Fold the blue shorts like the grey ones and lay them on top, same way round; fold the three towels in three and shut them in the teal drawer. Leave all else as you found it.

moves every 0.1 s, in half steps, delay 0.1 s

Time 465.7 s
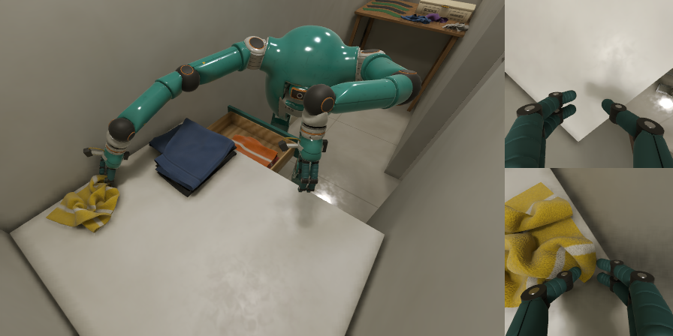C550 R367664380448584488460488591018t500482646i512517647m488516647e440606448 L536630347499596472501528596037t500527645i512474647m488474647e604582395

Rt500505500i500494500m500494500
R501500498t500505500i500494500m500494500
R501500496t500505500i500493500m500494500
Rt500506500i500492499m500494500
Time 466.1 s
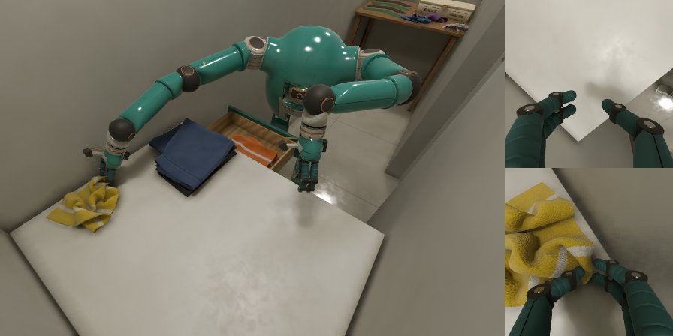C550 R367664379448584488460488591006t500488646i512511648m488510647e441607446 L536630347499596472501528596037t500527645i512474647m488474647e604582395

R502500497t500506500i500493499m500494499
Rt500506499i500493499m500493499
Rt500507499i500493499m500493499
Rt500502499i500492499
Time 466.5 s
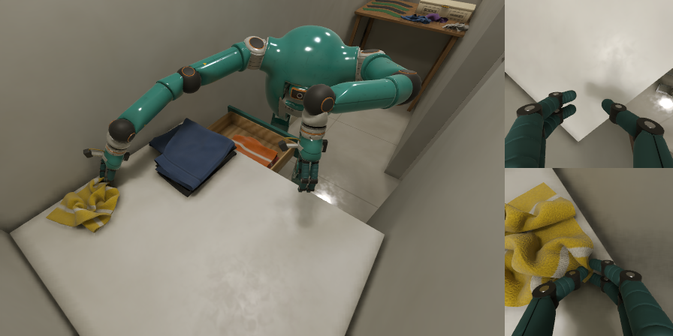C550 R368664379447584488460487591000t500490647i512507649m488505648e441607446 L536630347499596472501528596037t500527645i512474647m488474647e604582395

Rt500512494i500490495m500491496
Rt500523488i500481490m500483491
Rt500532480i500475485m500477486
Rt500531481m500478487
Rt500528483i500476487m500481489
